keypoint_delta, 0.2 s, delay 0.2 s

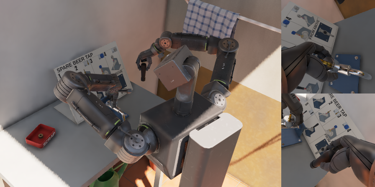R 75 910 1426, 0 100 0, -97 0 23, 20, tips 13 22 104, 21 56 105, 4 55 105, -9 36 47, -19 35 43. L -66 1015 1269, 0 100 -2, 7 -2 -100, 41, tips 13 -12 105, 20 -66 105, 5 -66 105, -9 -34 52, -18 -33 48. Base. Camera 1130, 4 60 80, 100 -6 0

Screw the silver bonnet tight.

R500500500486500504515500497t501512497i499493498m501495498r500500500l500500500 L500497499529502523467499489t500500500i500500500m500500500r500500502l500500502 B500500500
